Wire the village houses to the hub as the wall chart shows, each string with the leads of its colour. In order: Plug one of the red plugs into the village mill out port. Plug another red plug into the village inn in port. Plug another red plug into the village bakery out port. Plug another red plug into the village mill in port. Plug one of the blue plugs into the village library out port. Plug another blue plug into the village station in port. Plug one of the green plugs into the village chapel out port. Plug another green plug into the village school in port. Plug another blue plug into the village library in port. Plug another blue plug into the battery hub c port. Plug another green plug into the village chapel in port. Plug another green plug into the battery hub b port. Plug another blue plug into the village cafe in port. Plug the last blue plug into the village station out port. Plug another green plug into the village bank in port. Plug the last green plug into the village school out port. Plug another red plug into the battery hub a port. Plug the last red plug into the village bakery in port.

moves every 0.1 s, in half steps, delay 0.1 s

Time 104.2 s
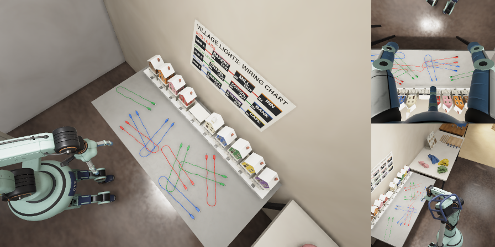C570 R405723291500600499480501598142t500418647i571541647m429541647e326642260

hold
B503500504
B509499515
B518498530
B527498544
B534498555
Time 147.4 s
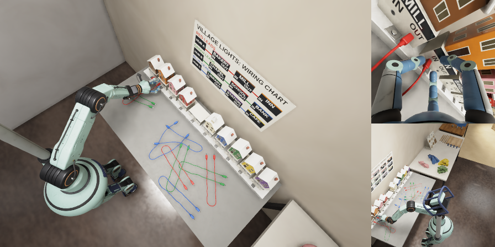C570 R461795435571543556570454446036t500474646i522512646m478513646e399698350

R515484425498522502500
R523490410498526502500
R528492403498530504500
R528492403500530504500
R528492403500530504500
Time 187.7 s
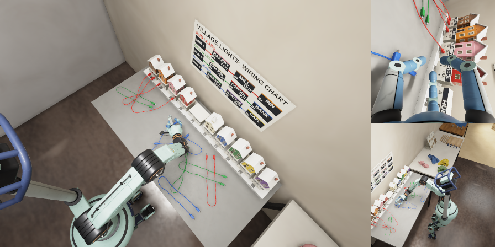C570 R490792363472542586560438550034t500475647i521512646m478512646e470693275

R512504471481466504500
R512506471481466504500
R510510471481466504500
R509510473482466502500
R507512475482468502500
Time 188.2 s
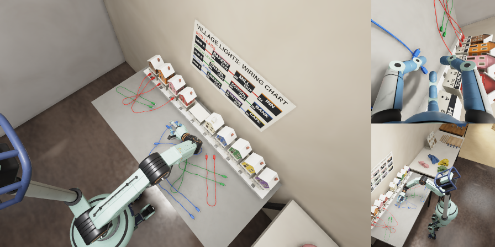C570 R492795354446554565543451576034t500475647i521512646m478512646e476699273

R500518482484474500500
R495524491488480499500
R492524501494488499500
R491518505
R493512505500498500500
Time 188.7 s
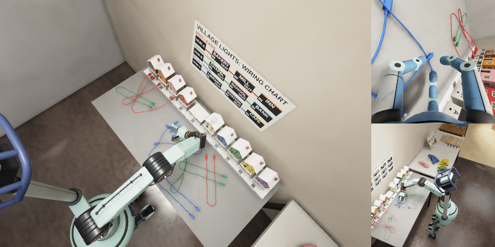C570 R491800351436560548527460587034t500475647i521512646m478512646e478709276

R494510503
hold
hold
R500500500
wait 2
R493508507497504496500t500502500i499499500m501499500
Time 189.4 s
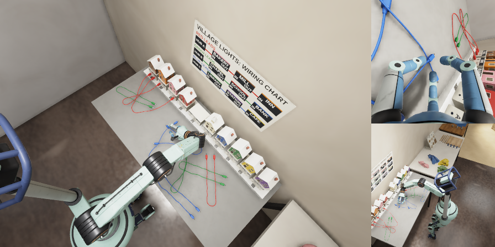C570 R490802351436560547527460588034t500475647i521512646m478512646e478710277

R488514515493508491500t500505498i494497498m506497498
R484516518491510489500t500501500i499499500m501500500
R484518518491510489500t500504498i495497498m505497498
R484520518495508493500t500500501i500500501m499500500
R482524518t500503499i496498499m504498499
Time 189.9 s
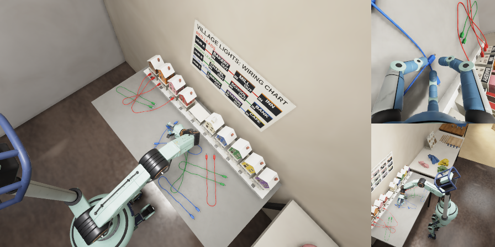C570 R487806355444568548530463588026t500479645i518510645m482511645e475706279

R486524512t500498501i501501501m499501501
R493516507t500503499i496498498m504498499
R496510501t500499501i502501501m499501502
R498508500t500502500i498499500m501499500
R500508502t500505499i494497498m505496498
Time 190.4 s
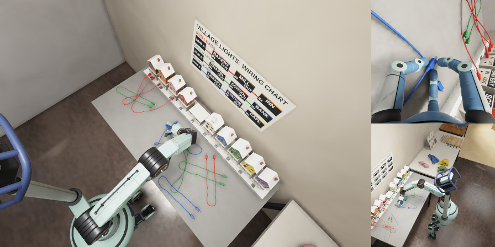C570 R485810357445568548531463588023t500481646i516510645m484511645e473708281

R500510502t500507498i490494496m508493496
hold
Rt500504499i494496498m506495498
R498498500t500504499m505495498
R498490500
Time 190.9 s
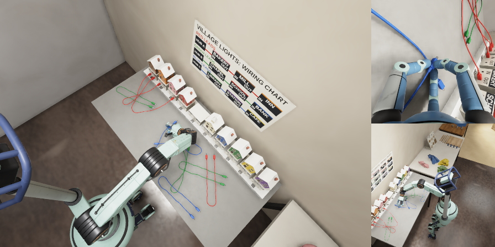C570 R485811357445568548531463588009t500486644i508505643m489509644e474709281

R500480500
R500470500t500503499i499500500m503496499
R500466500
R500470500
R500476500t500504499
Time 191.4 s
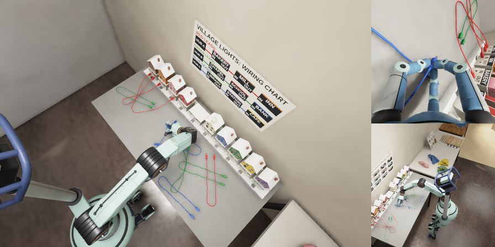C570 R484804357445568548531463588009t500485645i508504643m489508645e472705280

R500484500
R500492500
hold
Rt500505498i498499500m504496498
hold
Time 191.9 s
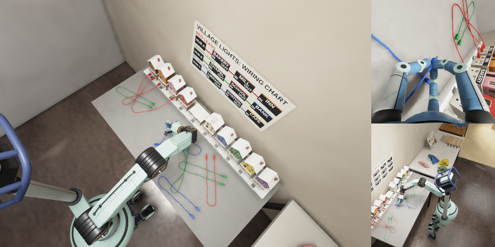C570 R484801357445568548531463588009t500486646i508505643m489508645e472702280

hold
hold
R494494499500502500500
R488490497500508500500
R481490494500516500500
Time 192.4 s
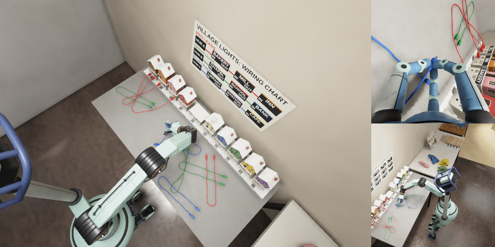C570 R484801357445568549532463587009t500486646i507504644m489509645e472701279

R473498491500522500500
R465504490500526500500
R461510489500530500500
R459514487500534500500
R459518487500532500500
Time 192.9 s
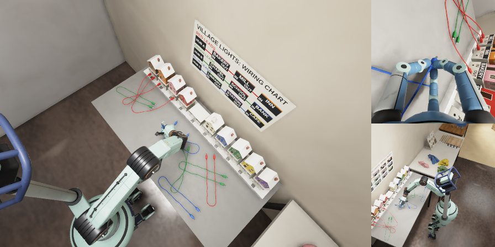C570 R475801355459568561552463577009t500486646i507504644m489509645e466690277

R463522487498528500500
R469524490498524500500
R479522493500518500500
R487522494500512500500
R492520497
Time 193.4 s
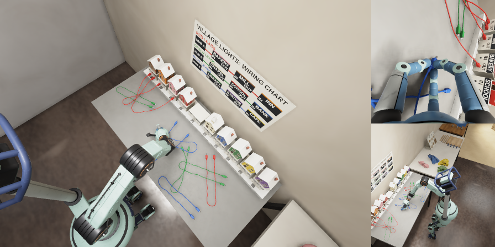C570 R468807353473568568568463563009t500486646i507504644m489509645e461685278

R498514500t500503499m504496498
R500508500t500501500i499500500m501499500
Rt500499500i501501500m499501500
Rt500497500i503502500m497502500
Rt500497500i504502500
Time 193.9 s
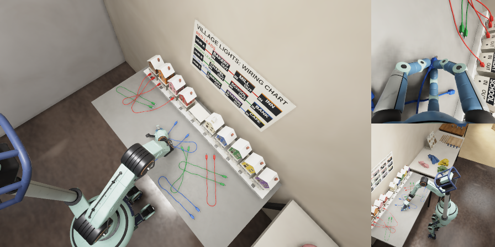C570 R467810352474568568569463563010t500485646i508505644m488510646e461687280

hold
Rt500498500i505503501m498500500
Rt500498500i505503502m498499501
R500498500t500493500i509505502m494502501
R501492494i508504502m494502501
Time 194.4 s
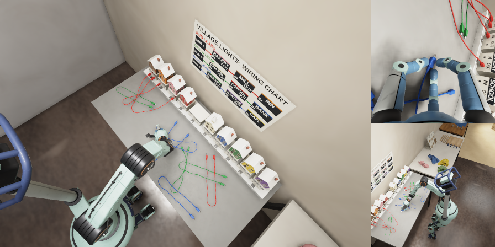C570 R467810352474568568569463563020t500481646i514508645m484510646e461687280

R500484484
R501474476m497501500
R504466470i502501500
R503472474
R502480482
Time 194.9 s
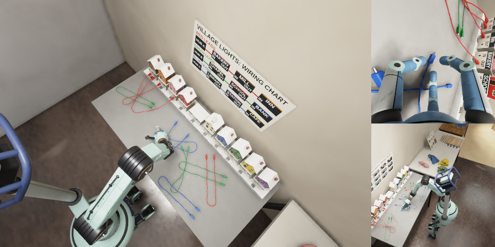C570 R468803347474568569569463562033t500475646i521512646m479512646e460682276

R501490492
R500496496
hold
hold
hold
R504496499504494502500
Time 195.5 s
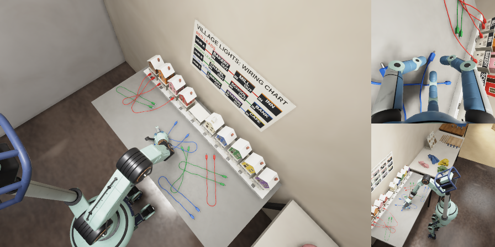C570 R468801345474568568569463563033t500475646i522512646m479513646e460679273

R510492497508486503500
R519488494510478503500
R523488495509472505500
R518498498507470505500
R509508505506472503500
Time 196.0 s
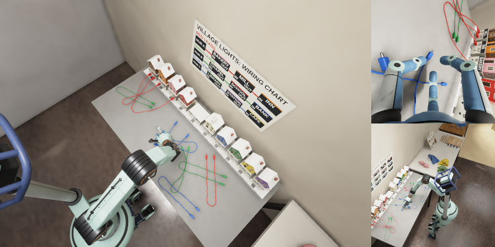C570 R471799344462563568560461570034t500475646i522512646m479513646e465682272

R501514508504482502500
R495514507
R495512507500498500500
R497510506500498500500
hold
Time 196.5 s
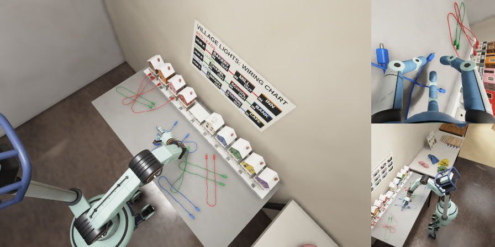C570 R471802346451561563550460577034t500475646i522512646m479513646e469689274

R500502502
hold
hold
hold
R494516517
R488530533
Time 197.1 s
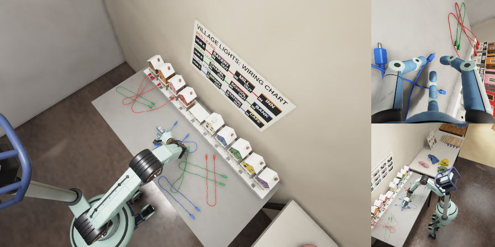C570 R471803346451560563550460577034t500475646i522512646m479513646e469690274

R486532534
R485524526
R488518515t500503499i495497498m505497498
R493516507t500504500i496498500m504498500
R498512504t500501500i498499499m502498499
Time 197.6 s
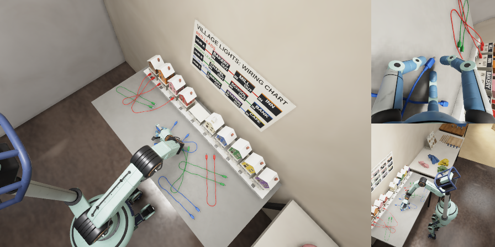C570 R467810353451560563549460577032t500477646i521512646m479512646e468696280

R500510502t500502500i495497498m505497498
R500510502t500505499i490494496m509494496
R502510502
R502508502
Rt500502500i496498499m505495498
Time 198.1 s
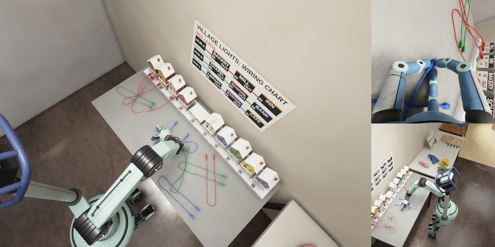C570 R467811353451560563550460577012t500486643i511506643m488508643e468698281

R500500502
R502492502t500502500m505494498
R500482502t500503499i498499499
R500472500t500503499i501501501m501496499
R500468498t500501500i504502503m498498501
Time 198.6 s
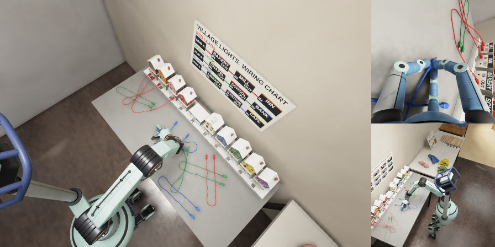C570 R467809354451560563550460577008t500485644i507504642m490508644e468696280

R500468498
R500474500
R500484500t500502500m502497499
R500492500
hold
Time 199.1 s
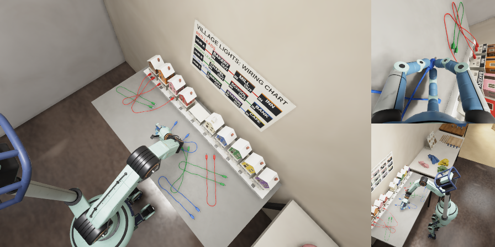C570 R467802354451560563550460577013t500485645i511506645m487508645e466691278

Rt500503499i499500500
hold
R500498500t500504498i497499499m504497498
R500486498500504504500t500507497i494496497m508494496
R500472496499508506500t500509496i492495495m510493494
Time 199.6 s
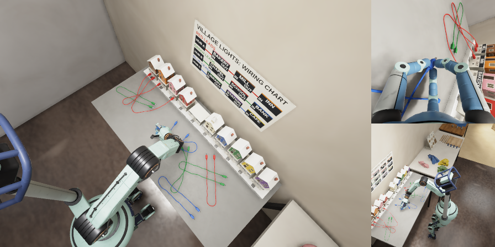C570 R467802354451560563550460577012t500485645i510506644m487508645e466690278

R501452492501512510500m510492494
R501434490500514514500
R500418486500518516500t500510495i495497497m512489492
R500404486500520518500t500512494i493496496m514487490
R500396484502522520500t500514493m516486489
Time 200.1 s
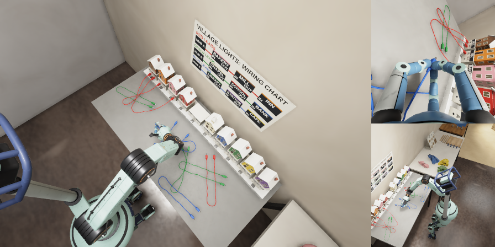C570 R467787352453556569563466570005t500487645i504502641m489508645e462680272

R500396484503522521500t500516492i491495495m518485487
R500398484506518519500t500517490i489494492m520483484
R502394484508518517500t500519488i487492490m522482481
R502396484508518517500
R500396484508516515500t500517490i491494493m520483484
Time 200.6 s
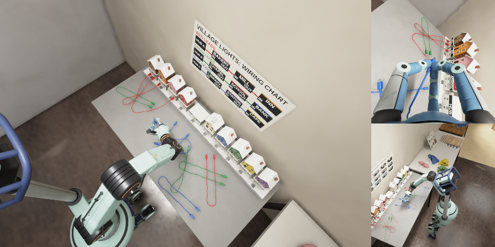C570 R468758348459545579580476555003t500488645i503502641m490508645e452663258

R500398486510514513500t500518489i490494492m521482482
R502396486512514514500t500513493i496497497m515485488
R502396484513512512500t500515492i493496496m517483486
R500396484513512510500t500513493i496497498m515484488
R500396486513510510500i496498498
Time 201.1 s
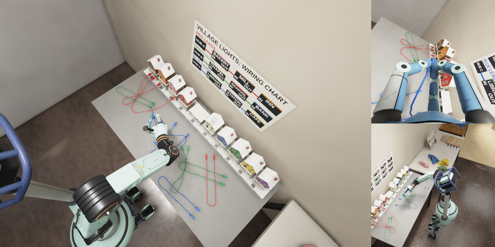C570 R469729344466533588590483541004t500488645i503502641m489508645e440651245

R500398486515510508500
R502398484515508506500t500514492
R502396484518508504500m515483488
R502396486518506504500i497498498
R500396486518506502500t500515491i496498497m516482486
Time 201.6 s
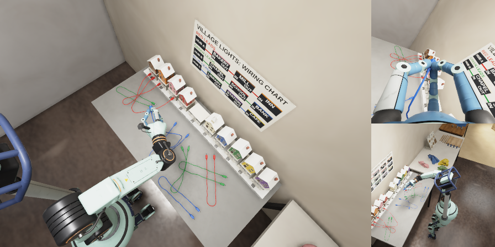C570 R469700340473518594594484530004t500487645i503502641m489508645e427645233

R500398486518506500500i496498498
R502394486518504500500t500514492i497499499m515483487
R502396486518504498500t500515491i496498498m516482486
R502398486519504496500
R500398484517502494500t500514492i498499499m515482487
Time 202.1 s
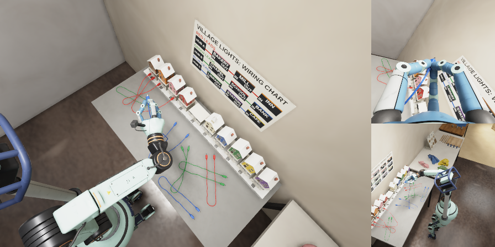C570 R470671336478503597595480523004t500488645i503502641m489508645e417642225

R502396484517502492500
R502396486519502492500
R502396486519502490500
R502396486518502488500t500517490i496498498m518480484
R502398484518502486500t500515491i498499499m516481485
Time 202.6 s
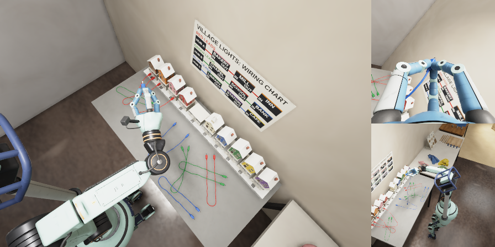C570 R470642332479489597594470517004t500487645i503502641m489508645e412642221

R504402482518504486500i499500500m515481486
R510412481516506488500t500516490i498499499m516481485
R519430474513508490500t500515491i500500501m515481486
R526452471509510491500t500517490i497498499m518480484
R519474480507508495500t500516491i499500500m516481485
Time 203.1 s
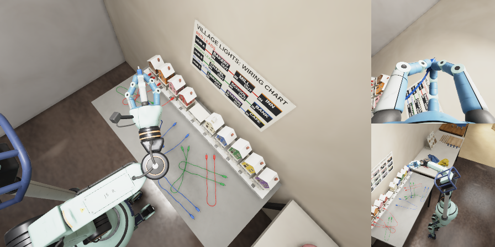C570 R473617327481478596590457508004t500487645i503502642m489507645e411642221

Rt500515491m515481486
Ri500501500
hold
R502500500
hold
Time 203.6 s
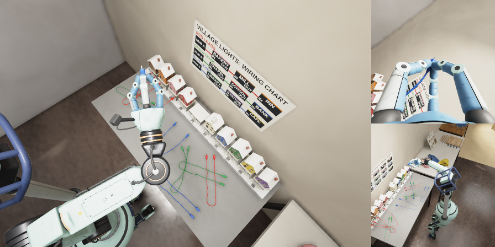C570 R475614324484476596589455504004t500487645i504503642m489507645e410642221

hold
hold
hold
hold
hold
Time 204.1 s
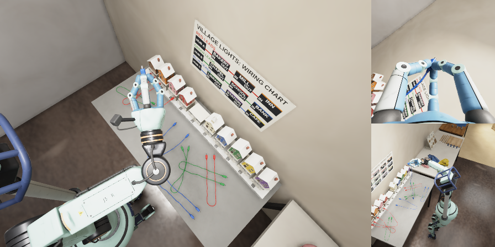C570 R476614324484475596589455503004t500488645i504503642m489508645e410642221

hold
hold
R523500479500510500500
R548502458500518500500
R559506449500522502500t499517490i500499500m517480484
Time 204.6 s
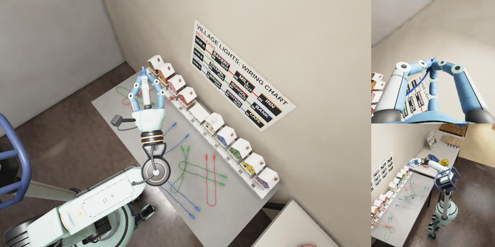C570 R478614323487475596589455501004t500487645i504503642m489508645e409642221

R565510448500524504500t499519489i497498499m519479482
R565514448498524504500t499521487i495496497m522478479
R565514448498524504500t499522486i493496496m523477478
R565514448500522504500i494496496
R565514448502522502500t499521486m522477478
